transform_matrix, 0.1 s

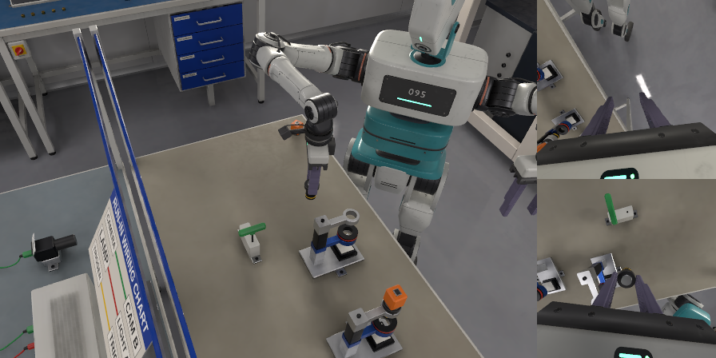R 478 -198 230, -1 0 -100, -93 -37 1, 41. L 421 310 290, 0 0 -100, -44 90 0, 60. Base. Camera 1303 -6 1135, -64 -25 -73, -37 93 1
right matrix: 0.372 -0.928 -0.005 0.478 -0.928 -0.372 -0.002 -0.198 0.000 0.006 -1.000 0.230; gripper: 0.041
left matrix: -0.899 -0.438 0.000 0.421 -0.438 0.899 -0.002 0.310 0.001 -0.002 -1.000 0.290; gripper: 0.060
base: 0.000 0.000 0.000

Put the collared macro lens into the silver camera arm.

right matrix: 0.372 -0.928 -0.001 0.486 -0.928 -0.372 0.001 -0.153 -0.001 0.001 -1.000 0.246; gripper: 0.001
left matrix: -0.899 -0.438 0.000 0.421 -0.438 0.899 -0.003 0.310 0.001 -0.003 -1.000 0.290
